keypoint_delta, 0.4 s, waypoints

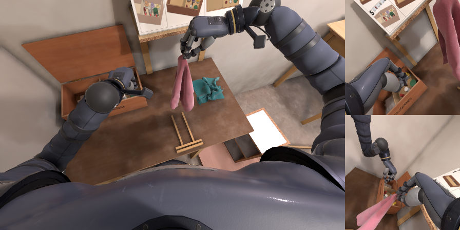R 46 341 371, -48 88 -2, -88 -48 -3, 0, tips 15 37 125, 24 49 125, 7 49 126, -10 43 56, -22 42 51. L -152 456 325, 0 97 24, 1 24 -97, 0, tips 15 -41 123, 24 -48 125, 6 -49 124, -10 -41 61, -22 -40 55. Base. Head -6 66. Camera 783, 0 91 41, 100 0 0

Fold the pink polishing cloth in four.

R501500499499499501499499501t501514496i499496498m499493496r500500500l501499501 L501500499499500501499500501t499497499i500498500m500500500r500500500l500500500 B500500599
